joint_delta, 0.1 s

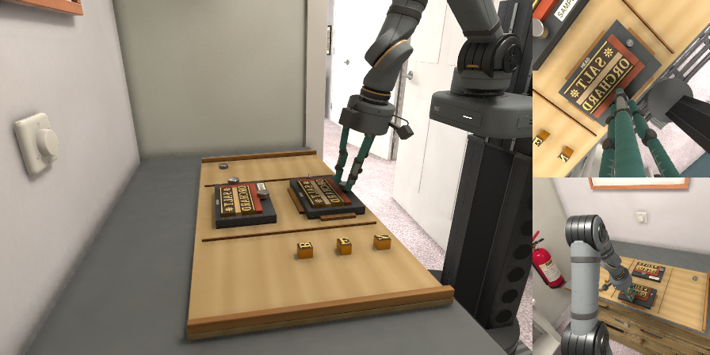R joints -55 39 33 124 -41 21 49, 503 172 866, 18 -14 -97, -10 -99 12, 28. Torso joints 755. Base. Camera 800 900 1182, -13 -92 -37, -99 15 -3

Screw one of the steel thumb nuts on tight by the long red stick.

R494501508480511526528494
